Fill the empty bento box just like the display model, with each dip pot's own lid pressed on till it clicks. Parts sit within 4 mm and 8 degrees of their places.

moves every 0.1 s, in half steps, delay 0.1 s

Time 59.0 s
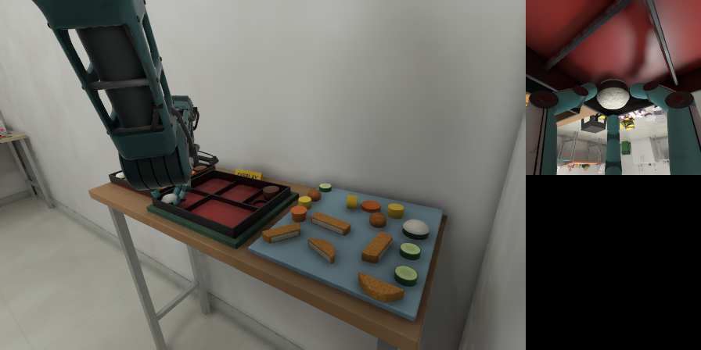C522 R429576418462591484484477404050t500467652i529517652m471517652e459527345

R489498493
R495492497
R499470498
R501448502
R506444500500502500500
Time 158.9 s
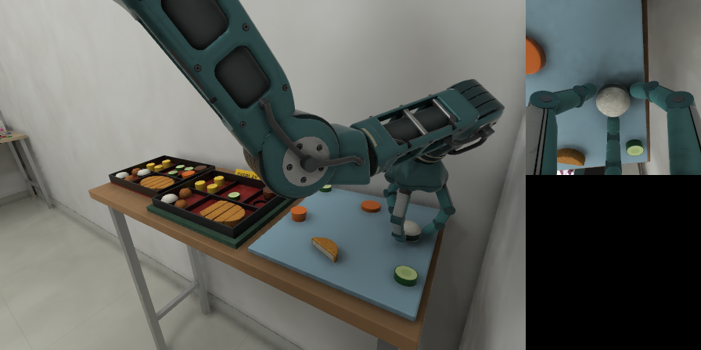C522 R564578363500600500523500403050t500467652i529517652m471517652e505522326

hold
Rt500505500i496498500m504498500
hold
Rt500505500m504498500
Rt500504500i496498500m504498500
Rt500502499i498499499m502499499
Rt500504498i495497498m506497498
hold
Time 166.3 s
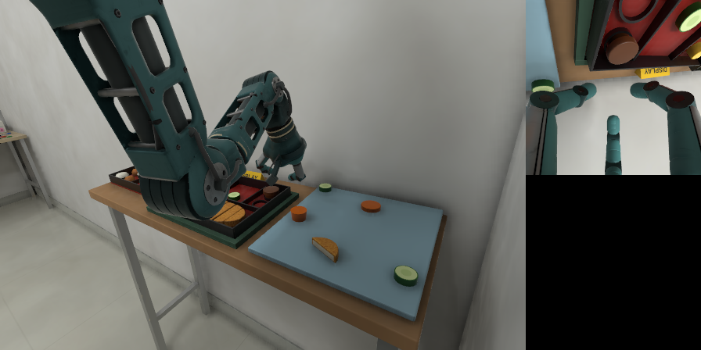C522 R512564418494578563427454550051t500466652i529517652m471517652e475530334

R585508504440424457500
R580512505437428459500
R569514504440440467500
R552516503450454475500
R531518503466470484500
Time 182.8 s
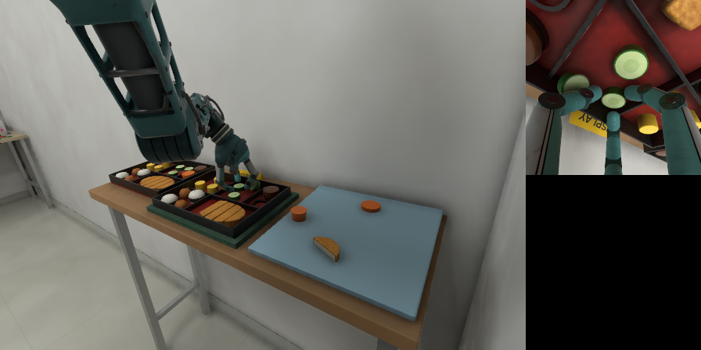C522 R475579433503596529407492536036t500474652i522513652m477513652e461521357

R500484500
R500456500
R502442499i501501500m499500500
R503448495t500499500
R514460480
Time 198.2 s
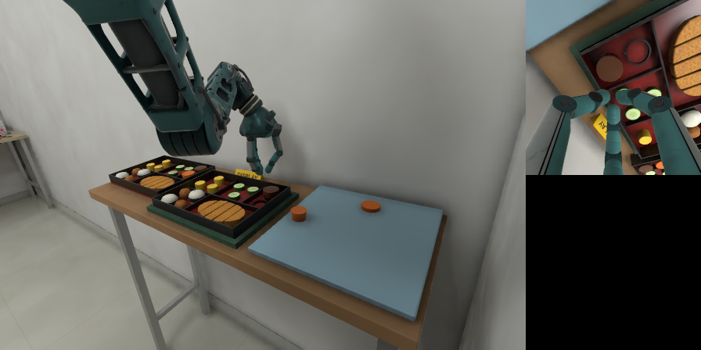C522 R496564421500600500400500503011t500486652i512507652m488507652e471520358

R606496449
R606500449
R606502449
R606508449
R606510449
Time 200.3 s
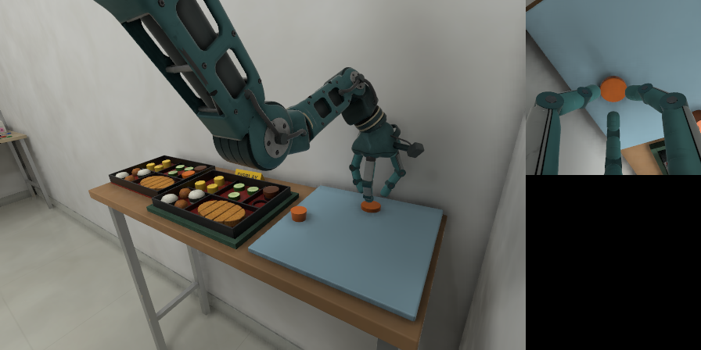C522 R556573392500600500400500503044t500469652i526515652m474515652e494522345

R500536500
R500528500
R500516500
hold
hold
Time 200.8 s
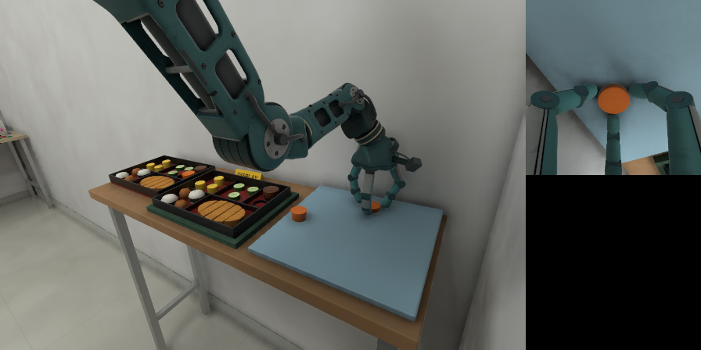C522 R556579392500600500400500503048t500467652i528516652m472516652e494522344

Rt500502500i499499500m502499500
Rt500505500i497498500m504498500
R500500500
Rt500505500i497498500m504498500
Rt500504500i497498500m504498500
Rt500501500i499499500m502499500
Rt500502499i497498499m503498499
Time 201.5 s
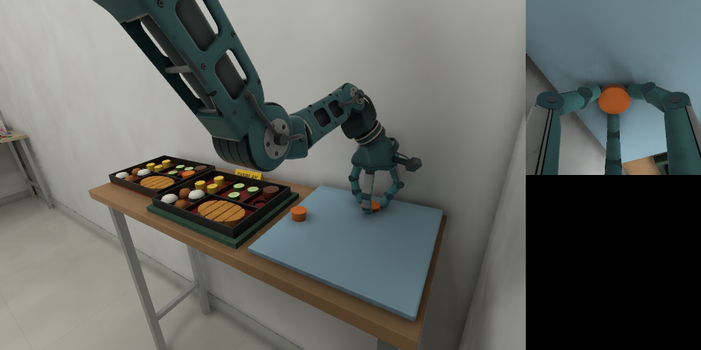C522 R556579392500600500400500503040t500472652i525515652m475514652e494522344

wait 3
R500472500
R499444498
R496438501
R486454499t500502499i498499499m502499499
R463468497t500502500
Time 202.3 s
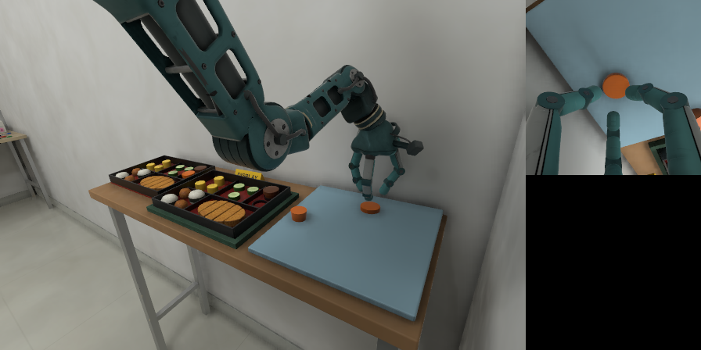C522 R556570392500600500400500503035t500474652i523513651m478513652e494522344

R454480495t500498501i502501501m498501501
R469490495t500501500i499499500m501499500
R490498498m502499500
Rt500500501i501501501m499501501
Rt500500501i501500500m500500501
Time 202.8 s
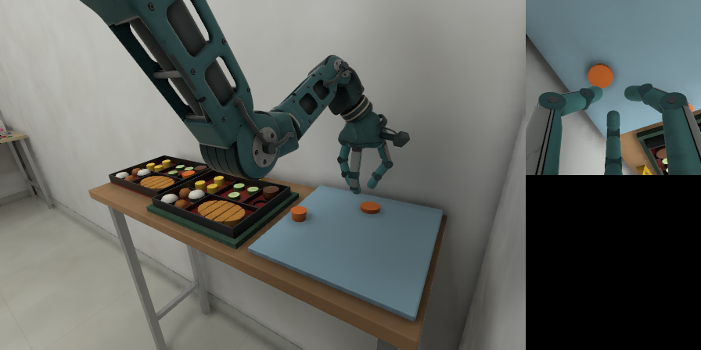C522 R549566391500600500400500503033t500475652i522513651m479512651e490524343

Rt500502500i498499500m502499500
Rt500501500i499499501m501500500
R500498500t500495500i503502501m496502500
R507498499t500491500i507504500m492505500
R517500499i506504500
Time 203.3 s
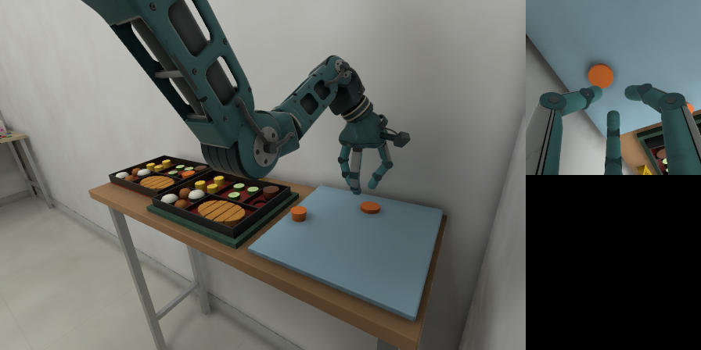C522 R549566391500600500400500503037t500473653i524514653m477513652e490524343

R527508498
R529514497
R521522497
R513524500
R506516500
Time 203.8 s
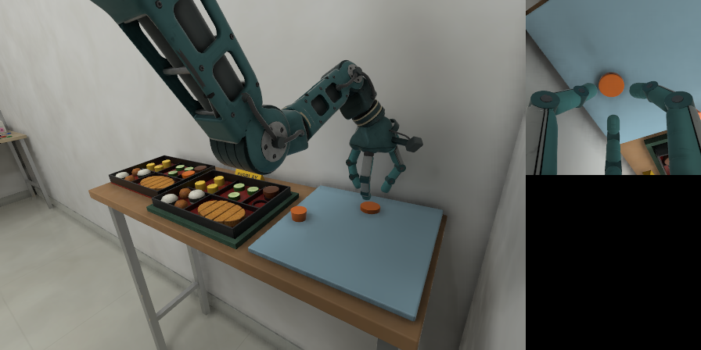C522 R555569391499600500400499503049t500467652i528516652m471517652e493522344

hold
hold
R500522500
R500544500
R499546498
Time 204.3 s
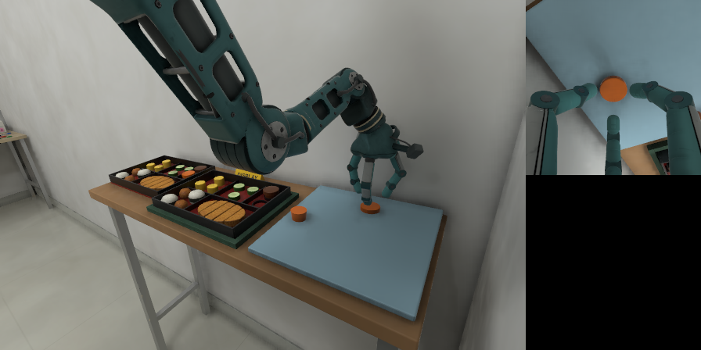C522 R555574391500600500400500503049t500467652i528516652m471517652e493522343

R500532500502500499500
R500516500
hold
hold
Rt500505500i496498500m504498500
hold
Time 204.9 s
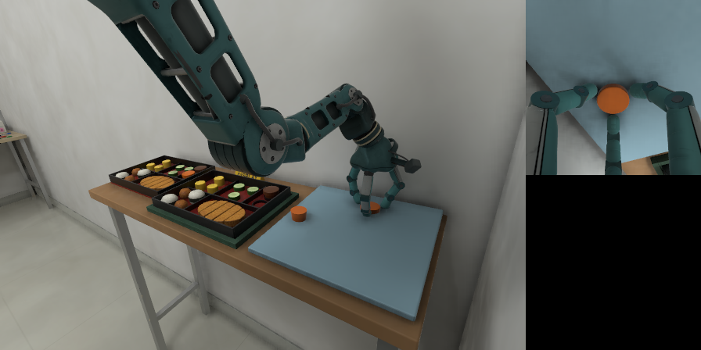C522 R555579391500600500400500503049t500467652i528516652m471517652e493523343

Rt500505500i496498500m504498500
Rt500504500i496498500m504498500
Rt500501500i498499500m501499500
Rt500502499i496498499m503498499
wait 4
R500472500
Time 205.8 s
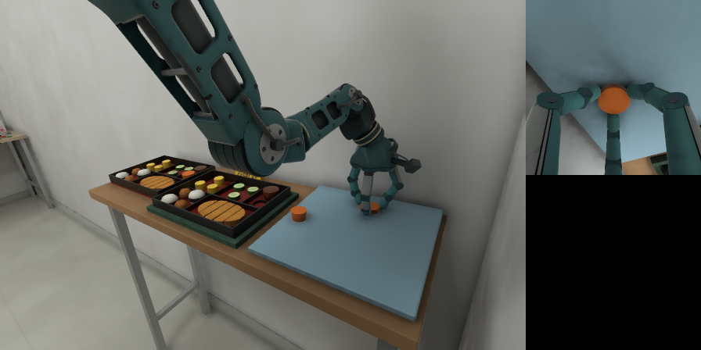C522 R555579391500600500400500503040t500472652i525514653m475515652e493523343

R500444500
R497438500
R487454498
R462468496
R437478493
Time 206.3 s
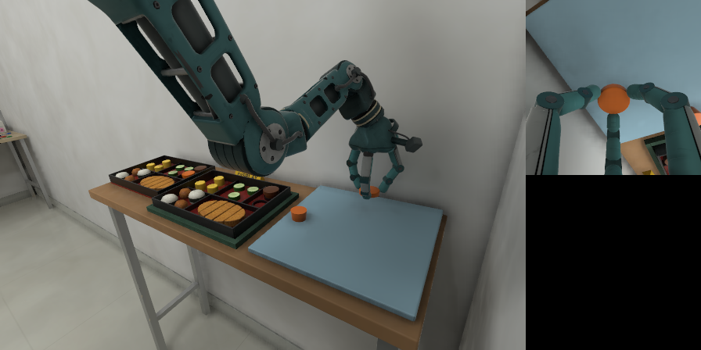C522 R554568391500600501400500503040t500472652i525514653m475515652e493523343

R410486493
R392494490
R383504489
R383510489
R400514490
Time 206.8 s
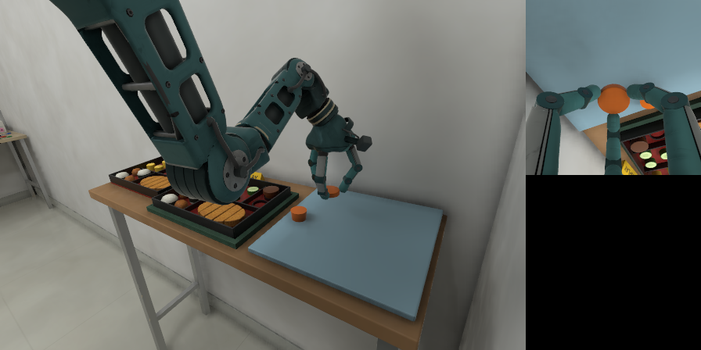C522 R525566388501600501400501503040t500472652i525514653m475515652e477530334

R423516492
R452520496
R475520498
R492514499
hold
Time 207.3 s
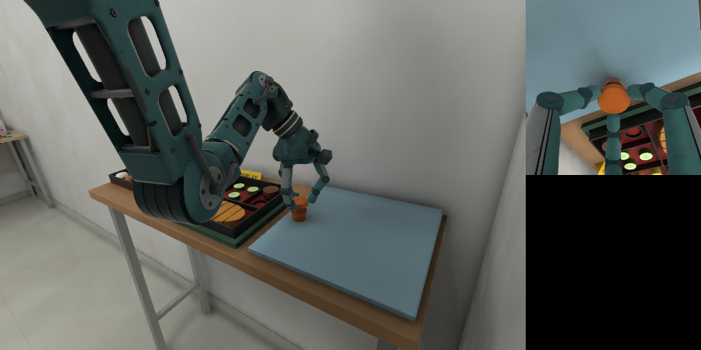C522 R513570387500600500400500503040t500472652i525514653m475515652e471532329

hold
hold
R500510500
R500520500
R500524500
R500518500
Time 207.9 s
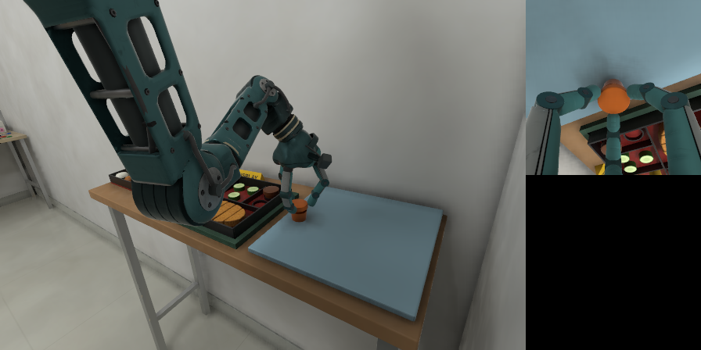C522 R513572387500600500400500503040t500472652i525514653m475515652e471532328

R500510500
R500506500
hold
hold
Ri498498499m501499500
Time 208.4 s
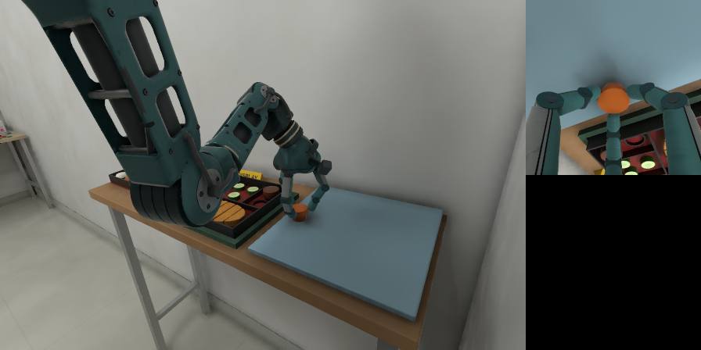C522 R513575387500600500400500503040t500472652i525514653m475514652e471532328

Rt500501500i499499500
Rt500499500i501500500m499500500
Rt500498500i501501500m499501500
Rt500498500i502501500m498501500
Rt500498500i502501500m498501500
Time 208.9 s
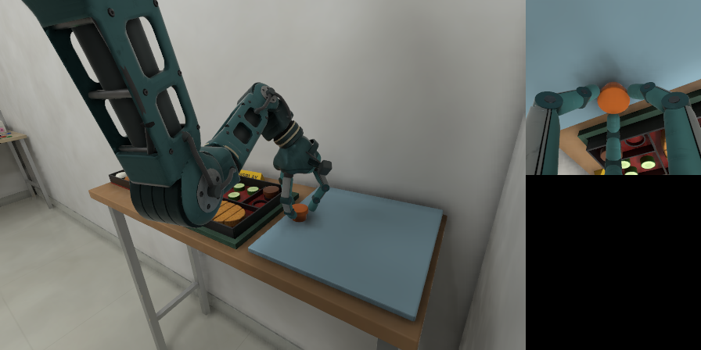C522 R513575387500600500400500503043t500470652i526515653m474515652e471532328

Rt500496500i503502500m497502500
hold
hold
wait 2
R500496500
R500492500
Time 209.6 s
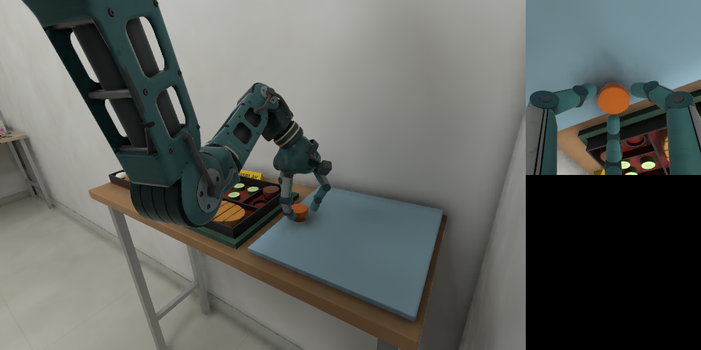C522 R513575387500600500400500503051t500466653i529517653m471517652e471532328

R500482500
R498476501
R498482501
hold
hold
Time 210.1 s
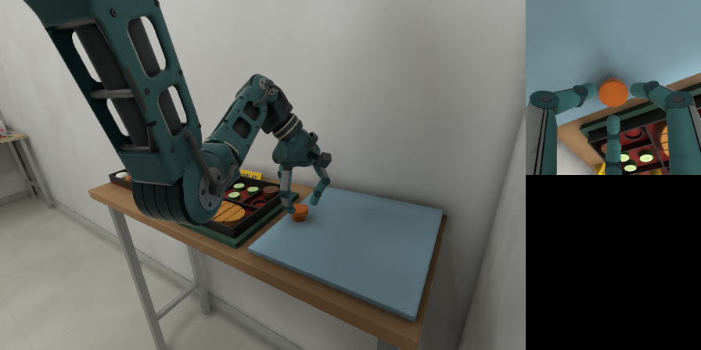C522 R513571387500600500400500503051t500466653i529517653m471517652e471532329

hold
Rt500506500i495497500m504497500
Rt500511500i490494500m509495500
Rt500512500i489494500m510494500
Rt500512500i489494500m510494500
Rt500501499i498499499m503499499
Rt500507497i490494495m509495496
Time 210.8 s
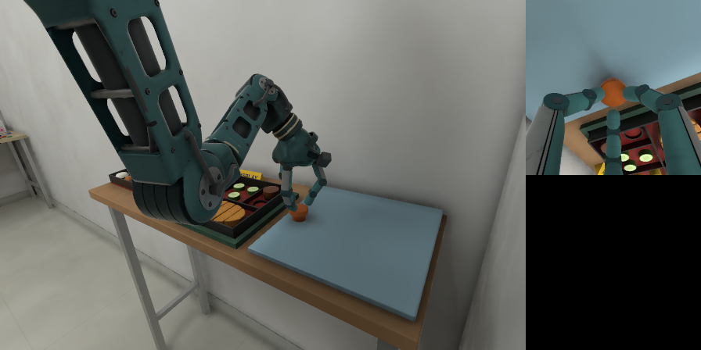C522 R513571387500600500400500503023t500481653i517510653m482510653e471532329

Rt500503500i497498500m502499500
Rm502499501
Rt500501501i500500502m501500502
Rt500504498i494497497m505497498
Rt500512494i484491491m515491492
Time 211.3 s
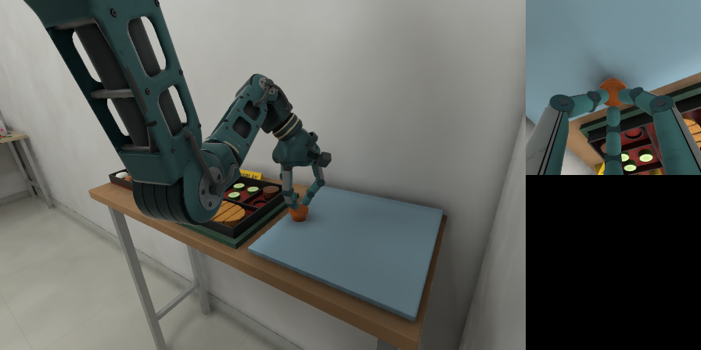C522 R513571387500600500400500503016t500484652i514508653m485508652e471532329

Rt500501500i498499499m502499499
R500502500t500502499i496498498m504498498
R500506500t500495503i507504504m495503504
R500510500
R502512499
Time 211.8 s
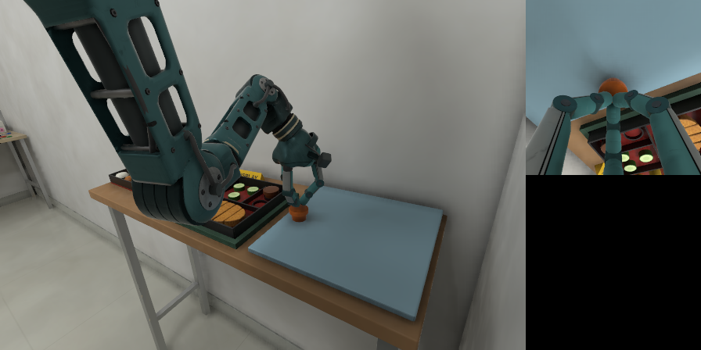C522 R513572387500600500400500503003t500489650i507504650m491505650e471532329

R502512499
R500514500
R500518500
R500522500t500499501m498501501
R500526500
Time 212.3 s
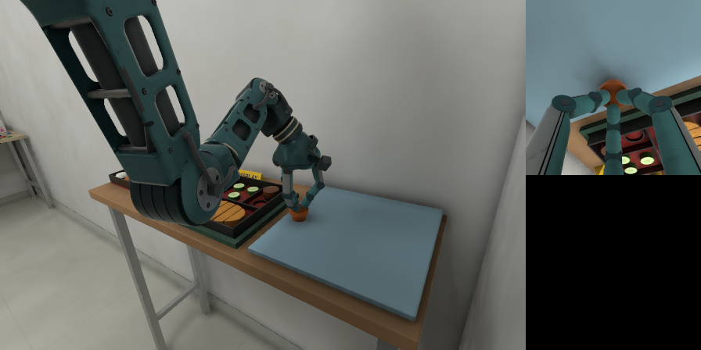C522 R513573387501600501400501503011t500486652i512507652m488507652e471532328

R500528500t500498501i502501501
R500532500m497502501
R501502502498500501500i502501502
Rm497502502
Rt500498502i502501502
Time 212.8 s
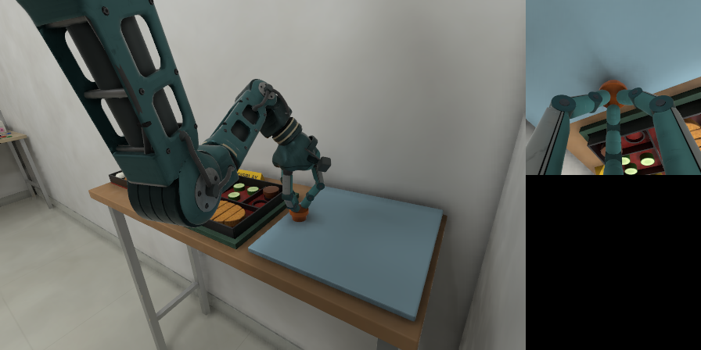C522 R513573387501600501400501503012t500486652i512507652m487507652e471532328

Rt500500501m500500501
hold
hold
R499500498498500501500t500500499
R499492498m501500499
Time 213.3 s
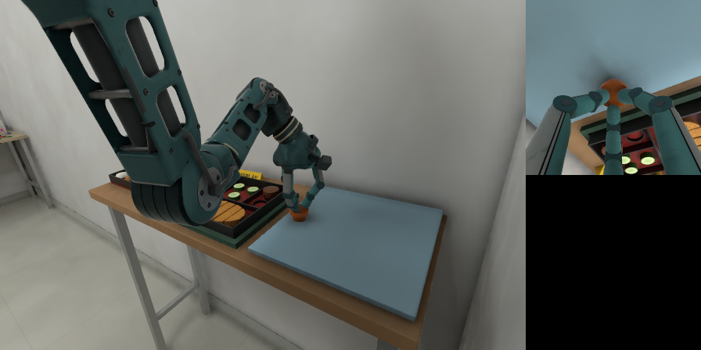C522 R514573387501600501400501503014t500485653i513508653m486508653e471532329

R499486498i501500500
R499482498i499500499
hold
R500496500
hold
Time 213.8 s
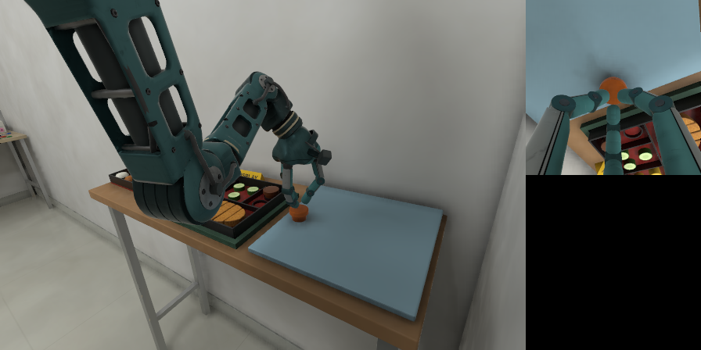C522 R513570387500600500400500503013t500485652i513508653m487507652e471532329

hold
R501492502497500503500t500494500i505503500m494503500
R501486502491500505500t500488500i510506500m490506500
R503498503490500506500t500484500i514508500m486508500
R501514502490500506500t500488500i512507500m488507500
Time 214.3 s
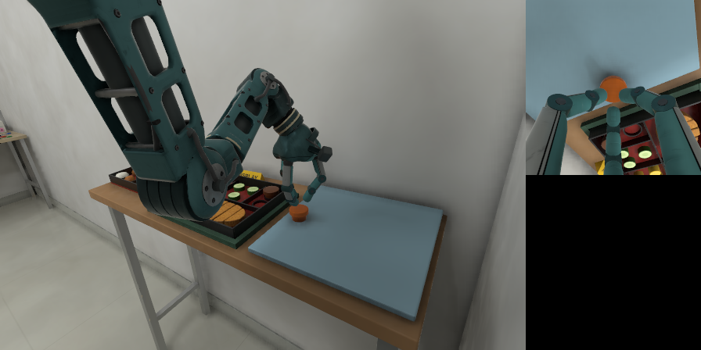C522 R513568387499600498400499503023t500479652i517510652m483510652e472531331

R500514500
hold
R500500500
hold
R500504500
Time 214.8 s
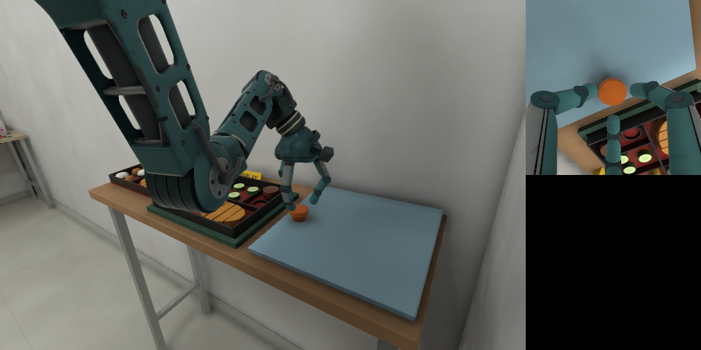C522 R513570387496600493400496503049t500467652i529517652m471517652e473531333

R502516499
R502528499
R502528499
R500520500
R499512498
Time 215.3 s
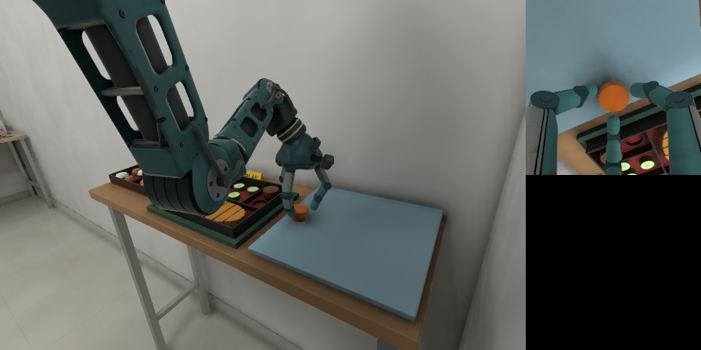C522 R514575387496600493400496503050t500467652i529517652m471517652e473531332

hold
R500500500
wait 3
Rt500505500i496498500m503498500
hold
Rt500505500i496498500m503498500
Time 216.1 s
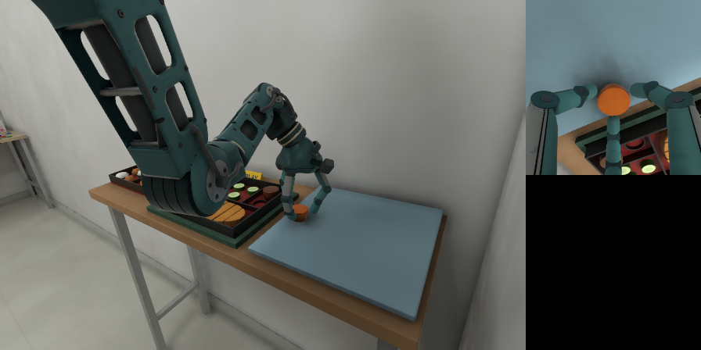C522 R514576387496600493400496503048t500468652i528516652m472516652e473531332

Rt500504500i496498500m503498500
Rt500499500i499500500m503498500
Rt500501499i499499499m500500501
Rt500505499i494497498m504498499
Rt500506499i493496498m505497498
hold
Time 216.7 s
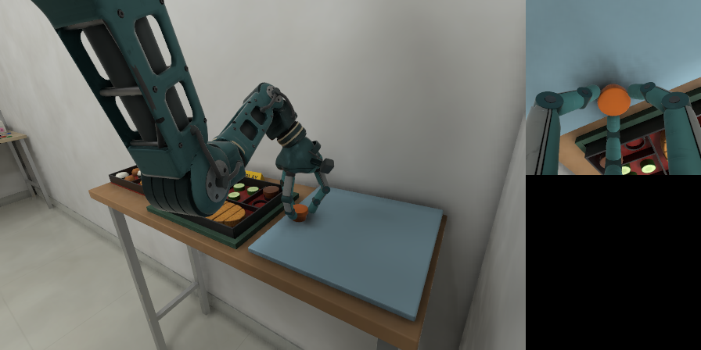C522 R514576387496600493400496503041t500472652i525515652m474515653e473531332

hold
R500472500t500504498
R500444500
R497440503
R491454508
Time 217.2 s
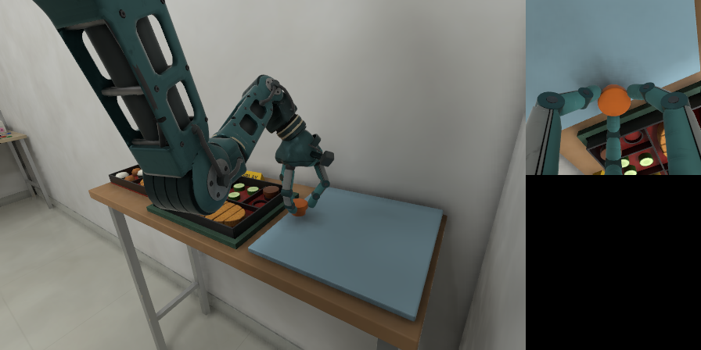C522 R514571387496600493400496503040t500473652i525514653m475514652e473531333

R474468525
R454478542
R431492558
R419502569
R424510565
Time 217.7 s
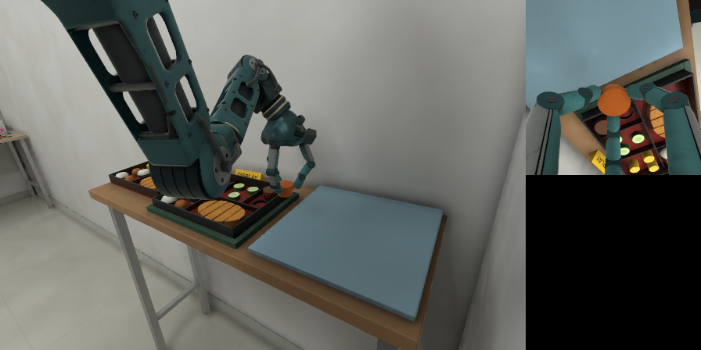C522 R505563395496600493400496503040t500473652i525514653m475514652e472529340

R441514551
R463522531
R482528516
R494534505
R498534501
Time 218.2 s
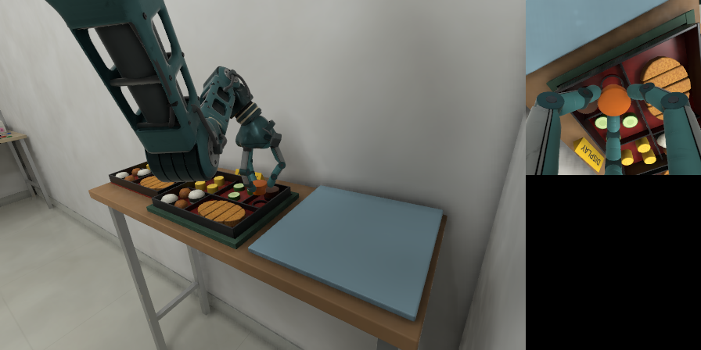C522 R491568406496600493400496503040t500473652i525514653m475514652e468526347

R500528500
R500520500
hold
hold
R502500499
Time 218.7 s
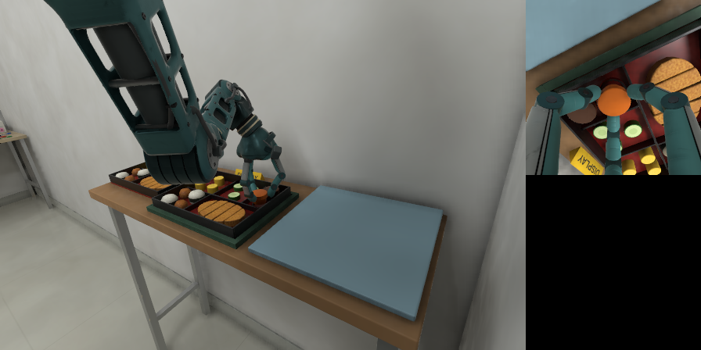C522 R491574406496600493400496503040t500473652i525514653m475514652e468526346

hold
hold
hold
R500502500
R499506498
R499510498
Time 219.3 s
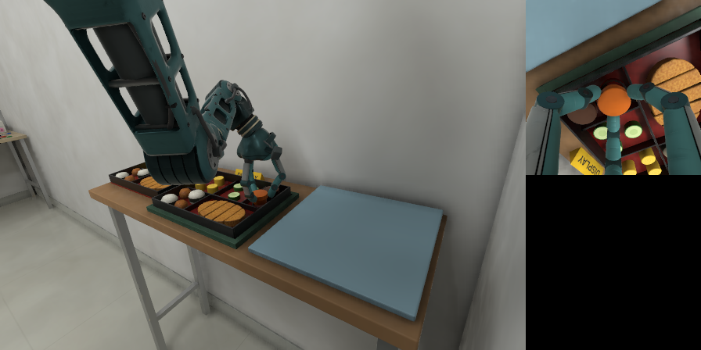C522 R491574406496600493400496503040t500473652i525514653m475514652e468527346

R500512500
R500510500
R500508500
hold
hold
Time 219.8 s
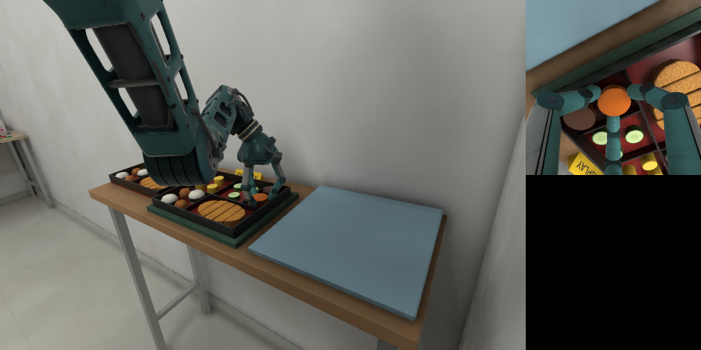C522 R491577406496600493400496503040t500473652i525514653m475514652e468527346

hold
Rt500502499i497498499m502498499
Rt500501500i499500500m501500500
Rt500499500i501501500m499500500
Rt500498500i502501500m498501500
Rt500498500i502501500m498501500
hold
R500486500t500498500
R502460499
R502446499
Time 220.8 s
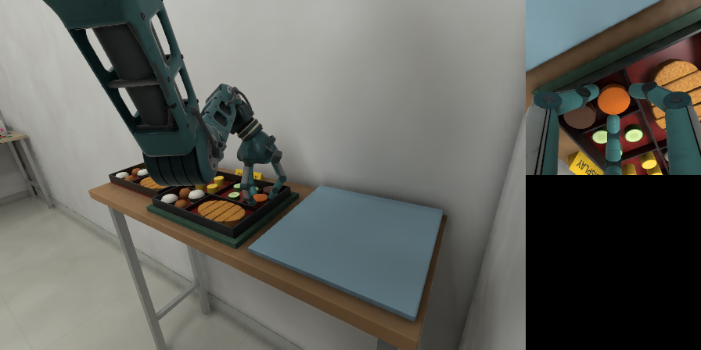C522 R491575406496600493400496503046t500469652i528516653m473516652e468527346

R503450495
R511454482500498500500
R526448462502496499500
R539444438503492497500
R552440416504488499500
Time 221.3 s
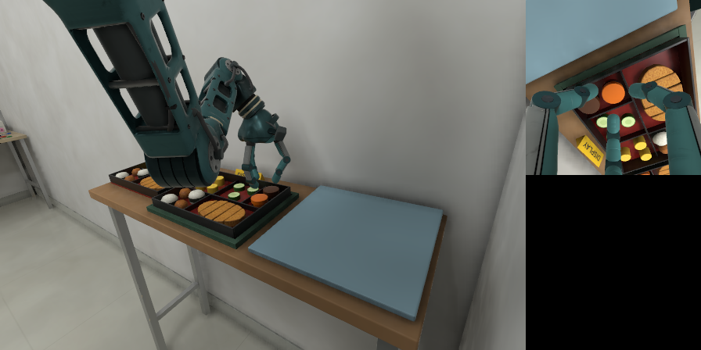C522 R495561401497600494400497501047t500469652i528516653m473516652e469527345

R562442403504486499500
R565446397506486498500
R560456404505488496500
R552468419503490497500
R537482442502492496500
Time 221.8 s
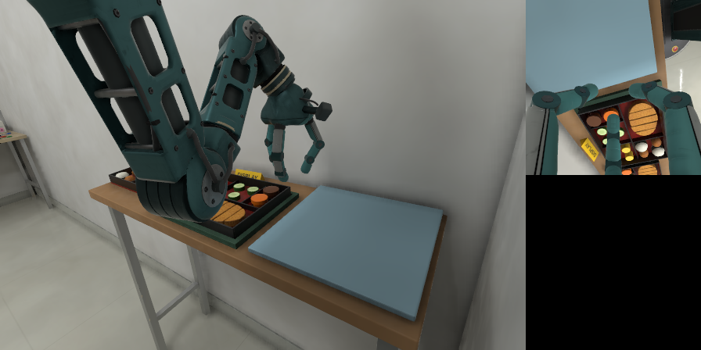C522 R510548377499600499401499490047t500469652i528516653m473516652e472531330

R522494468500494497500
R511500485
hold
R500502500500500500500
hold
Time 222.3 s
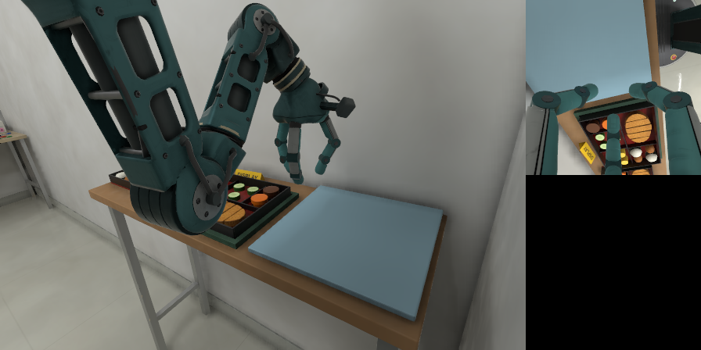C522 R514546370500600500401500486047t500469652i528516653m473516652e472532325

hold
Rt500494500i504503500m495503500
Rt500489500i509505500m490506500
Rt500485500i513508500m487508500
Rt500483500i515509500m485509500
Rt500483500i516509500m484509500
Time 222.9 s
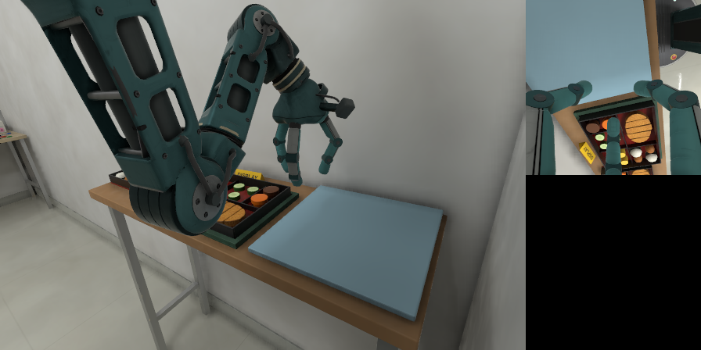C522 R514546370500600500401500486066t500458652i535520653m464521653e472532325

Rt500487500i512507500
Ri507504499
hold
hold
hold
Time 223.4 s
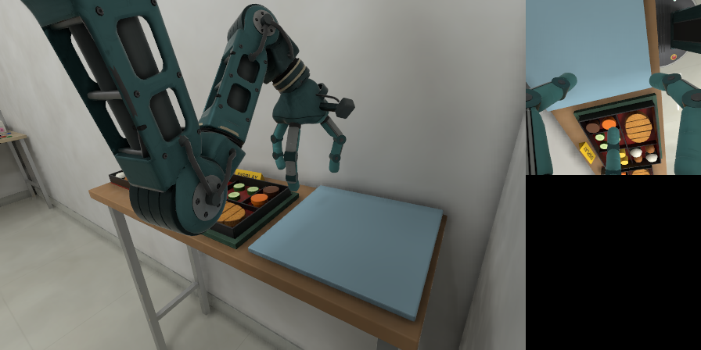C522 R514546370500600500401500486103t500440653i552530653m449530653e472532325

hold
hold
hold
hold
hold
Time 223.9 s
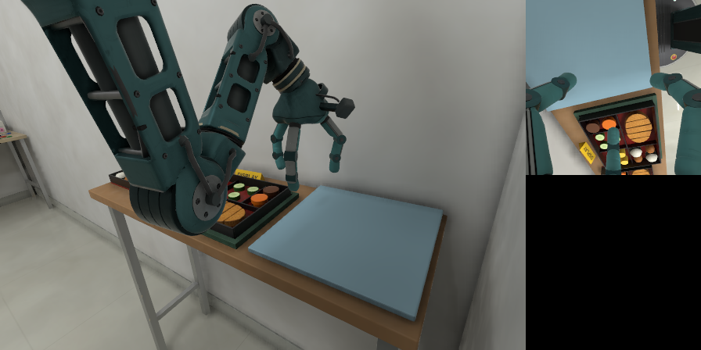C522 R514546370500600500401500486103t500440653i552530652m448530653e472532325

hold
hold
hold
hold
hold
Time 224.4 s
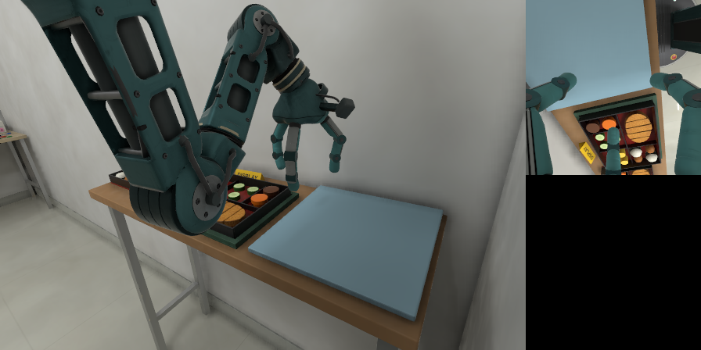C522 R514546370500600500401500486103t500440653i552530652m448530653e472532325

done
